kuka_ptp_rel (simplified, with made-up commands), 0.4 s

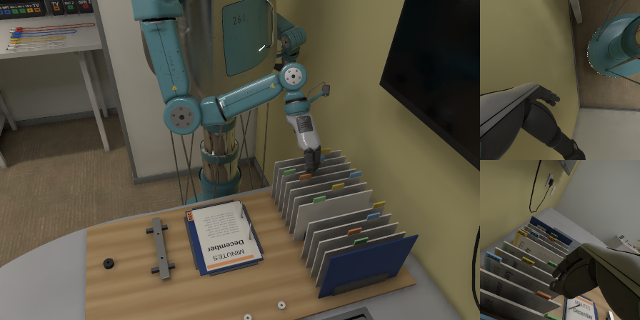R joints 21 13 -44 109 -15 -103 85, 437 -135 973, 11 10 -99, 71 -70 1, 7, tips 15 36 124, 21 58 126, 4 58 125. L joints -46 22 -4 133 1 -103 24, 15 319 887, -80 14 -59, -60 -29 74, 96, tips 15 12 123, 21 -106 124, 4 -106 125. Torso joints 456. Base. Camera 728 -795 1592, -47 59 -66, 77 63 2

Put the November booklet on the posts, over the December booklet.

R: PTP_REL {A1 5.33, A2 -6.76, A3 -8.42, A4 -13.54, A5 -4.80, A6 2.88, A7 -3.08}
L: PTP_REL {A1 -0.02, A2 -0.02, A3 -0.04, A4 0.13, A5 -0.06, A6 -0.11, A7 0.03}
